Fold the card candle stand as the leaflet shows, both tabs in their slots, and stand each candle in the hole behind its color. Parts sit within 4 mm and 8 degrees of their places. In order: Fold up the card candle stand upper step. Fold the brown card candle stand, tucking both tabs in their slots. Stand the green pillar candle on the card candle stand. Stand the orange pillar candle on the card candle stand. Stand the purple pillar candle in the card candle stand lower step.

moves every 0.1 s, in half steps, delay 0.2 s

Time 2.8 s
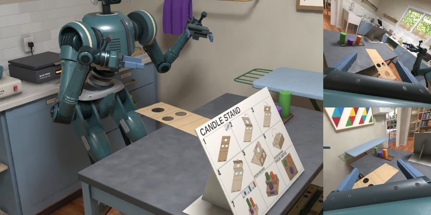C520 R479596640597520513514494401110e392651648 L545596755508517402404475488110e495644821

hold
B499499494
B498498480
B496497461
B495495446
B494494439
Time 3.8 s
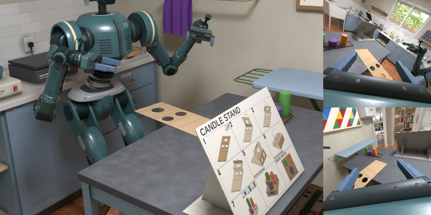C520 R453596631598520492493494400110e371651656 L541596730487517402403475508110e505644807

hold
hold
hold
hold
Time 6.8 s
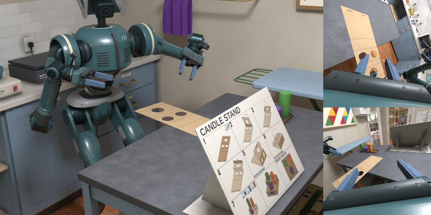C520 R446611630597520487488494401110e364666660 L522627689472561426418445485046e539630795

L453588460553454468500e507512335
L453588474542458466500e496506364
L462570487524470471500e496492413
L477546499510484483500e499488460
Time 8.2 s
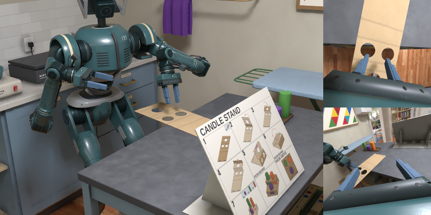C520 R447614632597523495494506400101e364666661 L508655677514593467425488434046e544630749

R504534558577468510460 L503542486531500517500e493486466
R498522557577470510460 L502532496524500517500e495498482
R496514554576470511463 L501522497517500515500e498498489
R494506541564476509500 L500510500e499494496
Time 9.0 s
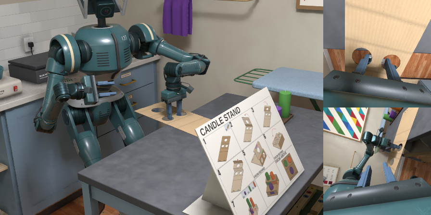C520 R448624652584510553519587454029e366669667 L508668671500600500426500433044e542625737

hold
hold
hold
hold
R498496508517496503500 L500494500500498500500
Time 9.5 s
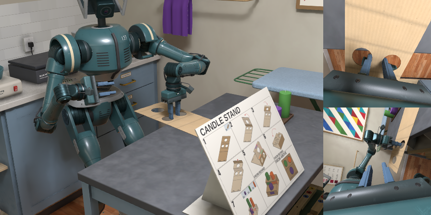C520 R447624653583508555519588457028e366669667 L508669672500600500426500433030e542625737

R495492518535488505500 L501486497500494500500
R493484525553482507500 L501484487500476500500e504478488
R491478523567478510500 L503486476500458500500e501474480
R492472520576476511500 L504486471500446500500e495482475
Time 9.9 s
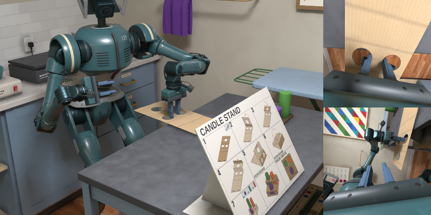C520 R447623655580501560519594473028e366669668 L509667671500600500428500430030e542624737

R495468513578476512500 L503484469499442503500
R498466504578476512500 L505482468501440504500
R503466493578478512500 L503480466500440507500e491488477
R509466484577480513500 L505478465500442507500e496476481
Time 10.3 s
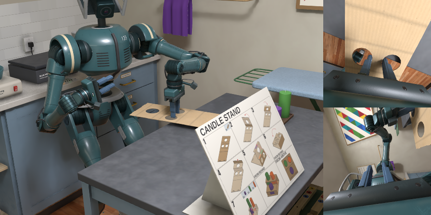C520 R445617659570473566510595528028e367671672 L509664665499600500460500408030e542621733

R514468478578480514500 L504476463500442507500e494476477
R520474472579480516500 L504478461498442508500
R527478465579482516500 L505480458498440508500
R533484460577484517500e504506524 L505482455498440508500
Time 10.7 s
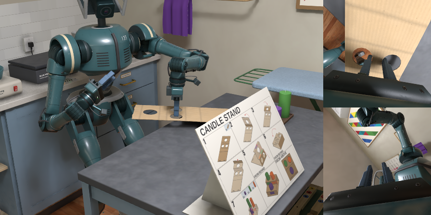C520 R447610655565446553493565575028e368673677 L510659657493600500502500400030e540617728

R538492457579484519500 L505482451496442508500
R543502456579486519500 L507480444495442506500
R548512457579486519500 L508480438495442506500
R553522456579488519500 L508480427495444506500
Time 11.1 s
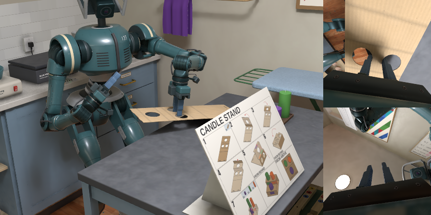C520 R455607647568432526477513596028e368674682 L511655648489599494544500410030e537616722

R555530457577490520500 L509482418495450506500
R558540460578492522500 L510488420495462503500
R557550463580494520500 L510496433498476501500
R555558467580498520500 L506498452499488498500
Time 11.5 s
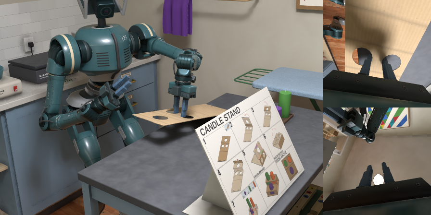C520 R466612638577437494470456585028e366674682 L514652632488598487574500433030e531613714

R553566471579502519500 L504500471
R546572475579508519500 L503500486499500498500
R540578480580514518500e525506497
R530582487579518516500
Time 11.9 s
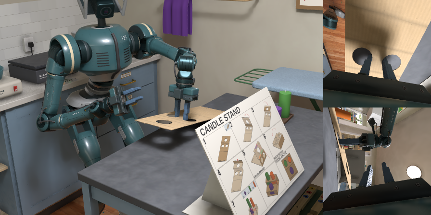C520 R478624631585460465478414546028e365672678 L515651623489598486580500440030e523609706

R520582491574524512500
R511568498560524510500
R503550501543520507500e545510551
R500526500524512503500
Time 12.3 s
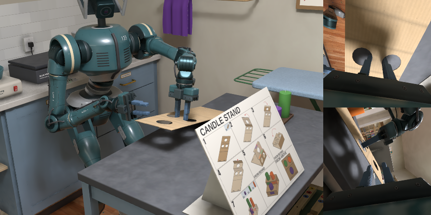C520 R484641629581495441490401495028e373675683 L515651623489598485580500439030e523608705

R499510498
R499502498501500502500
hold
hold
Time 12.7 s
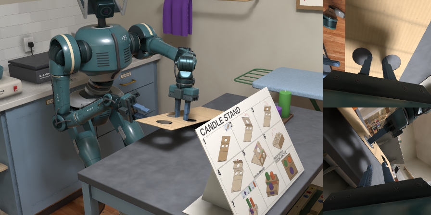C520 R484645629576506436491402481028e380676690 L515651623489598485580500439030e523608705

hold
R508498497486500507500
R516498491470498516500
R523498487457496522500
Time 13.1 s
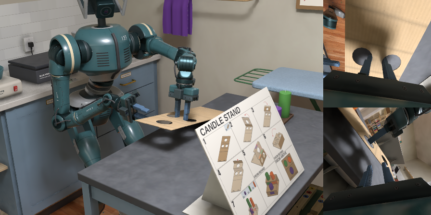C520 R484645629577506436492402482028e379676689 L515651623489598485580500439030e523608705

R527498483453494523500
R534498479465496517500e513494455
R540498473483498507500
R537498472
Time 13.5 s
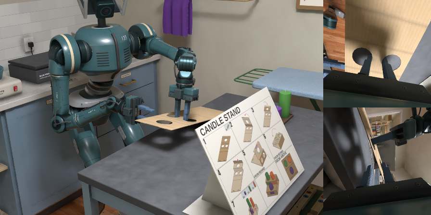C520 R489645626578498437507401512028e380676683 L515651623489598485580500439030e523608705

R527498476500500500472
R515498487
hold
hold
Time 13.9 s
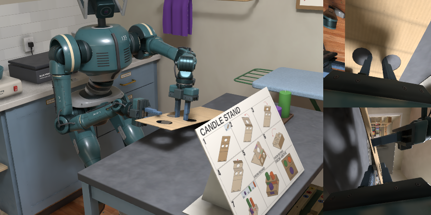C520 R496645621578497437509402516017e386675677 L515651623489598486580500439030e523608705

hold
hold
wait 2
L500500500500500500510
L500500500500500500508
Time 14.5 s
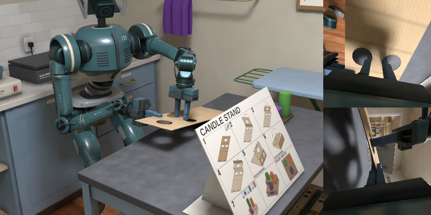C520 R496644621578497437508402515001e387675677 L515652623489598486579500439030e523608705

hold
hold
L501490502
L503474505
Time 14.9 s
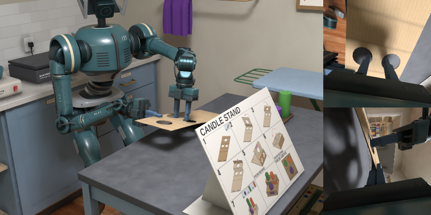C520 R496645621578497437509402515001e387675677 L515652623490598486579500439038e523608705

R500500500492500506500 L508462509497506495488
R500498500480500516500 L515458514491520487500
R503498501466500528500 L520462518485532479500
R504496502453500537500e482484449 L520466518480538475500
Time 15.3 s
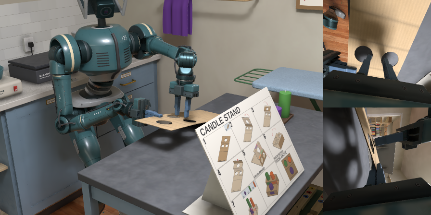C520 R496645621578497438510402517001e386674676 L515647624490598485579498438029e524606706

R505498504446500542500 L520468518478542471500
R503498505445500543500 L520470518477544470500
R505500507445500543500e486478449 L520470518478546469500
R506500505445500543500e490474446 L520470518478546469500
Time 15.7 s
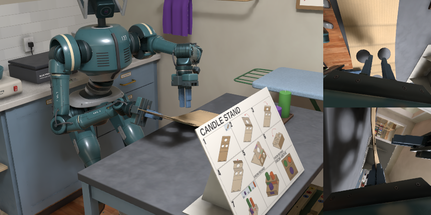C520 R497644621578497438532417545001e384672668 L519639627502596473558477422026e532605714

R507504507445500543500e492474450 L520466518476546468500
R507504507445500543500 L517466517476546468500
R507506507443500544500 L517468517478546469500
R507506507445500543500 L515468519478546469500
